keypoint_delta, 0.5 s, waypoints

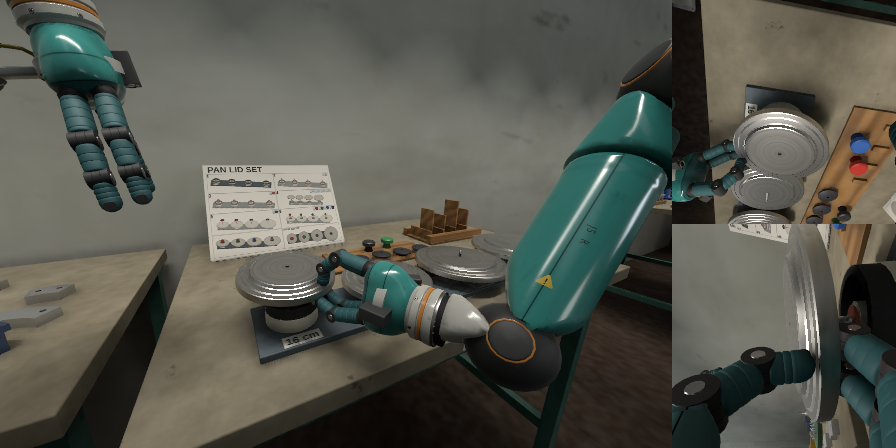R -26 159 335, -78 -1 62, -1 100 -1, 0, tips 0 8 130, 12 23 149, -12 22 149. L -229 24 280, 18 98 9, -52 1 85, 126, tips 0 75 145, 12 -74 147, -12 -74 147. Base. Head -24 14. Camera 260, 0 24 97, 100 0 0

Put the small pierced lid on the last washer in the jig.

R502502500499508501500508500t500507495i500491498m500489497 L500501500500500499500499499t500501500i500500500m500500500 B500500500 E500500
